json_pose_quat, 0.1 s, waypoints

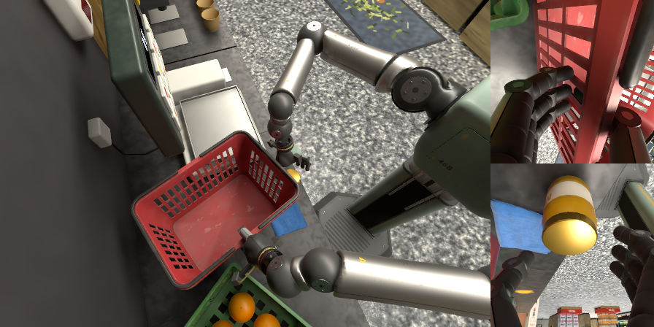R 365 -338 1024, -5 40 -91, -99 -13 0, 90, tips 0 -54 145, 23 54 147, 0 53 147, -23 53 146. L 652 -241 1143, 1 -56 -83, 2 -83 56, 1, tips 0 11 145, 23 -8 146, 0 -8 146, -23 -8 146. Camera 707 -141 1865, -24 -37 -90, -80 60 -3
{"right": {"position": [0.365, -0.338, 1.024], "rotation": [0.137, -0.736, 0.644, 0.157], "gripper": 0.090, "thumb": [0.000, -0.054, 0.145], "index": [0.023, 0.054, 0.147], "middle": [0.000, 0.053, 0.147], "ring": [-0.023, 0.053, 0.146]}, "left": {"position": [0.652, -0.241, 1.143], "rotation": [0.292, 0.956, 0.013, 0.004], "gripper": 0.001, "thumb": [0.000, 0.011, 0.145], "index": [0.023, -0.008, 0.146], "middle": [0.000, -0.008, 0.146], "ring": [-0.023, -0.008, 0.146]}}

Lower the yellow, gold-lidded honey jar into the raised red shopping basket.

{"right": {"position": [0.365, -0.338, 0.995], "rotation": [0.143, -0.737, 0.643, 0.151], "gripper": 0.085, "index": [0.023, 0.049, 0.147], "middle": [0.000, 0.048, 0.147], "ring": [-0.023, 0.048, 0.146]}, "left": {"position": [0.652, -0.242, 1.145], "rotation": [0.307, 0.952, 0.015, 0.004], "gripper": 0.000, "thumb": [0.000, -0.013, 0.131], "index": [0.023, 0.006, 0.140], "middle": [0.000, 0.006, 0.140], "ring": [-0.023, 0.006, 0.140]}}
